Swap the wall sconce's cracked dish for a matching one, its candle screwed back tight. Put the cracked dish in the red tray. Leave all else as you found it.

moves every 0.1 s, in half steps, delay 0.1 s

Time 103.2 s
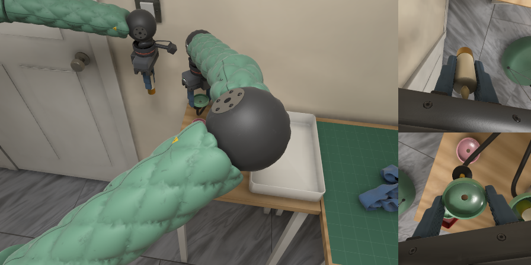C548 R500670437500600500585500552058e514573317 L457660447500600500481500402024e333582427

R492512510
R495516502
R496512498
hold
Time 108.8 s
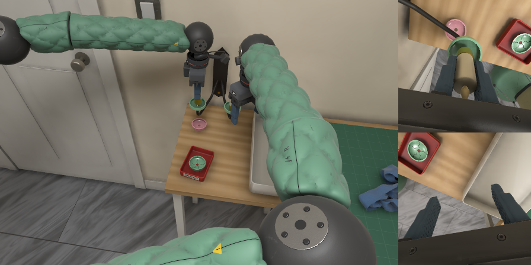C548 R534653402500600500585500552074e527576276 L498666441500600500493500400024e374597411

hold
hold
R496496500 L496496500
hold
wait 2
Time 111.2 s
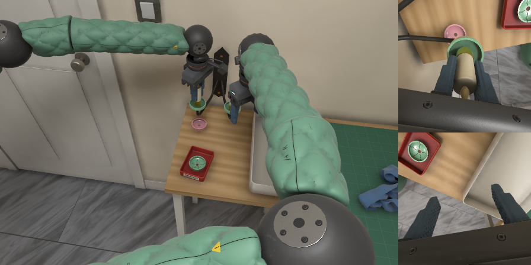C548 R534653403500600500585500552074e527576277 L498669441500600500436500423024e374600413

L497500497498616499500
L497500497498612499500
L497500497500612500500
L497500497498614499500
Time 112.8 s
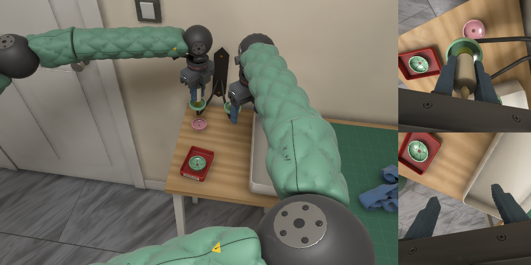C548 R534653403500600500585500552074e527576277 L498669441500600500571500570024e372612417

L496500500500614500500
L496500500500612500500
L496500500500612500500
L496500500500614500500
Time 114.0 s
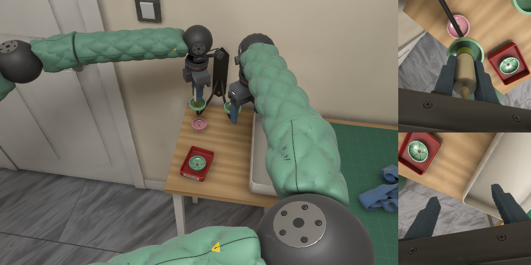C548 R534653403500600500585500552074e527576277 L498669441500600500537500407024e372617418

hold
L496496498500500500500
hold
hold
hold
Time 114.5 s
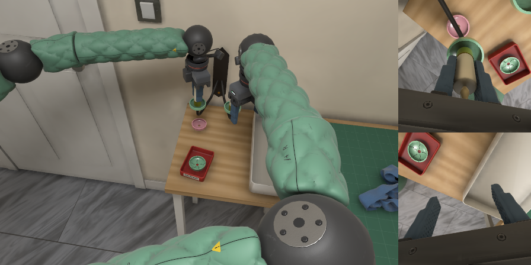C548 R534653403500600500585500552074e527576277 L498669441500600500536500407024e372617418

L494496498
hold
L494496498500500500500
hold
L494496498500500500510
L496498498500484500508
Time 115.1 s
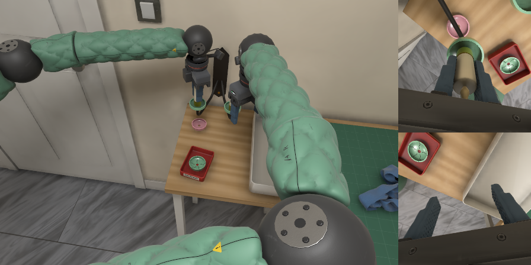C548 R534653403500600500585500552074e527576277 L498669441500600500536500407024e372617418

L498500499500462500500
L498500499500432500500
L498498499500408500500
L496496498501394498500
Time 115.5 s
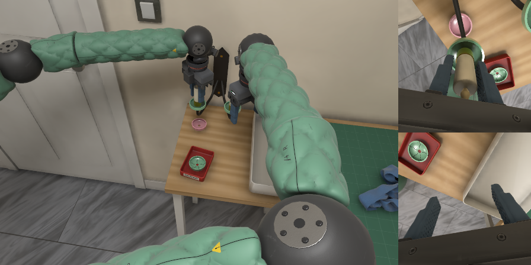C548 R534653403500600500585500552074e527576277 L498669441500600500561500420032e372617418

L496496498501388498500
L496494498500386500500
L496494498500386500500
L497496497500386500500
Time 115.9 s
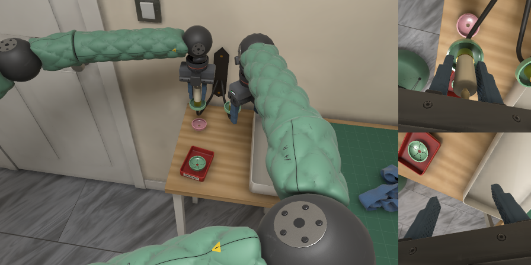C548 R534653403500600500585500552074e527576277 L498669441500600500599500487032e372616418

L496498498500386500500
L496496498500386500500
L496496498500386500500
L497496497500390500500
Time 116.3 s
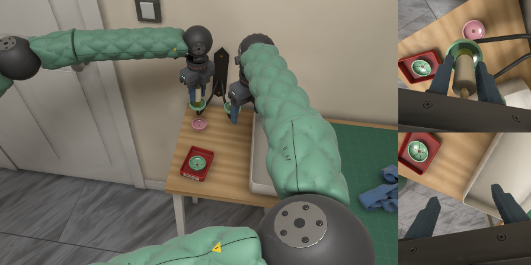C548 R534653403500600500585500552074e527576277 L498669441500600500568500573032e372614417

L496496498500390500500
L496496498501388498500e521498485
L496496498501386498500
L498494499502386501500
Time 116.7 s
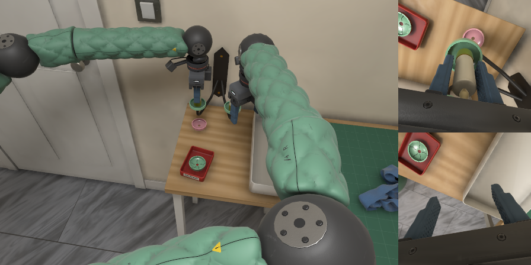C548 R534653403500600500585500552074e527576277 L498669441500600500494500600032e372612417

L496496498500386500500
L497498497500388500500
L496498498500388500500
L498496499500388500500
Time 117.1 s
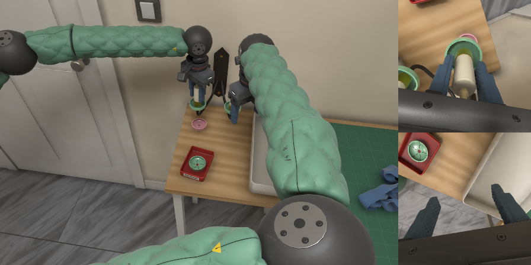C548 R534653403500600500585500552074e527576277 L498669441500600500423500563032e372609416

L496494498500386500500
L497496497500388500500
L497496497500386500500
L496496498500388500500
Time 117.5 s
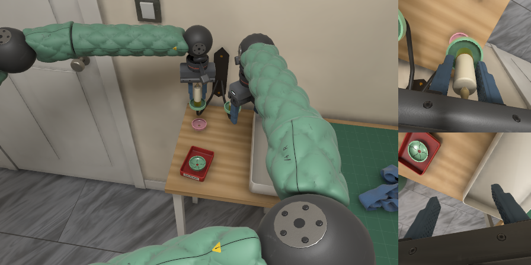C548 R534653403500600500585500552074e527576277 L498669441500600500400500496032e372607415

L496496498500386500500
L496496498500386500500
L496496498500386500500
L496496498500402500500
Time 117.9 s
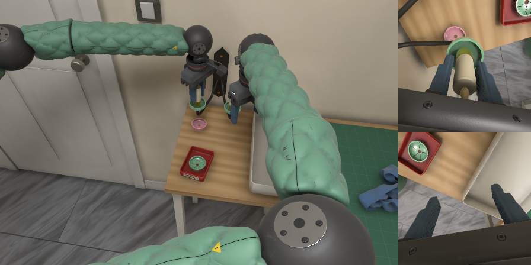C548 R534653403500600500585500552074e527576277 L498669441500600500444500417032e373604414

L496496498500426500487
L496496498500468500500
L496496498500518500500
L496496498500562500500
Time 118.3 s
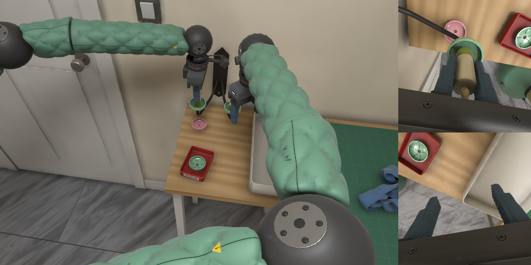C548 R534653403500600500585500552074e527576277 L498669441500600500481500402024e373602413

L496496498500594500500
L496496498500610500493
L496496498500616500504e521532491
L496496498500614500500
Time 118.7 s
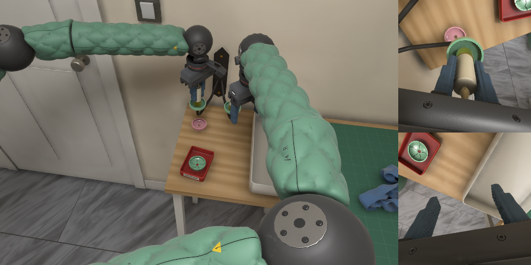C548 R534653403500600500585500552074e527576277 L498669441500600500430500429024e373604414

L496496498500614500500
L496496498500616500500
L496496498500614500500
L496496498500614500500
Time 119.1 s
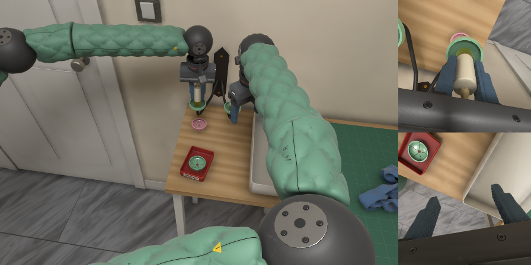C548 R534653403500600500585500552074e527576277 L498669441500600500401500515024e372607415

L496496498500614500500
L496496498500614500500
L496496498500614500500
L496496498500614500500
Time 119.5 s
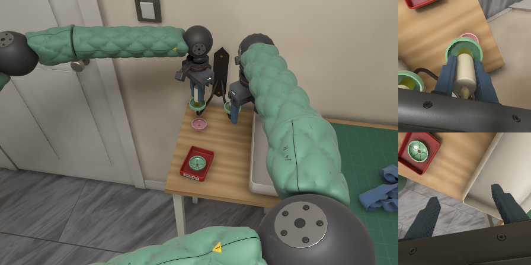C548 R534653403500600500585500552074e527576277 L498669441500600500445500583024e372610416

L496496498500614500500
L496496498500614500500
L496496498500612500500
L496496498500614500500
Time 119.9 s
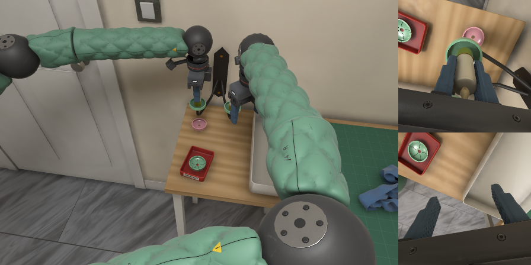C548 R534653403500600500585500552074e527576277 L498669441500600500525500597024e372612417

L496496498500614500500
L496496498500616500500
L496496498500614500500
L496496498500614500500
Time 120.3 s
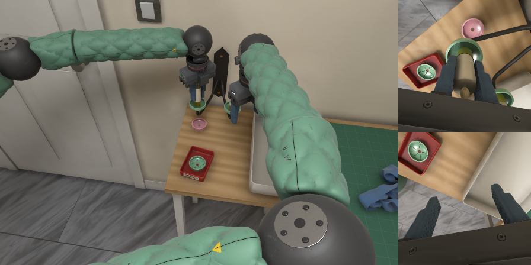C548 R534653403500600500585500552074e527576277 L498669441500600500583500555024e372615418

L496496498500612500500
L496496498500614500500
L496496498500614500500
L496496498500614500500
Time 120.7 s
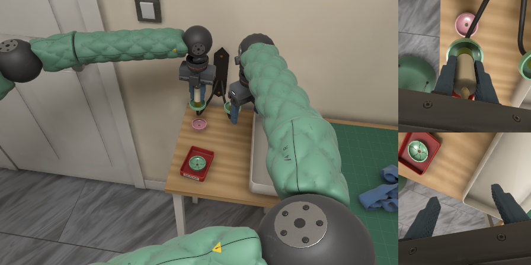C548 R534653403500600500585500552074e527576277 L498669441500600500597500476024e372617418

L496496498500614500500
L496496498500600500500
L496496498500574500500
L496496498500544500500
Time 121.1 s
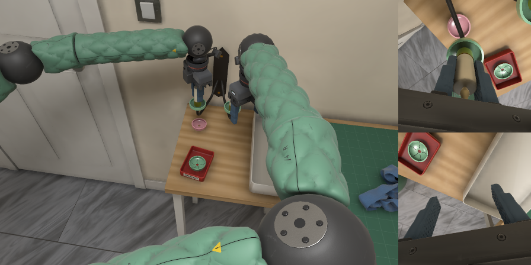C548 R534653403500600500585500552074e527576277 L498669441500600500550500413024e372618418

L496496498500520500500
hold
hold
L496496498500476500510
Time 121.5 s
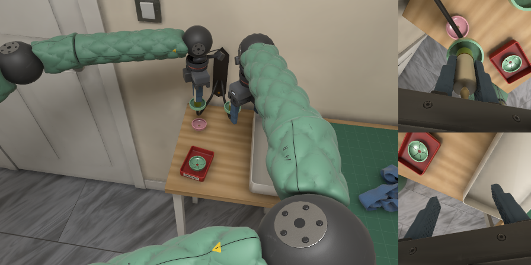C548 R534653403500600500585500552074e527576277 L498669441500600500531500405024e372618418

L496496498500450500508e522502483
L496496498500420500500
L496496498500400500500
L496498498500388500500
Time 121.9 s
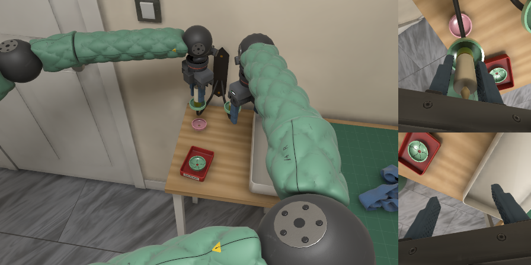C548 R534653403500600500585500552074e527576277 L498669441500600500561500421032e372617418

L496496498500386500500
L497496497500388500500
L497496497500386500500
L496496498500388500500
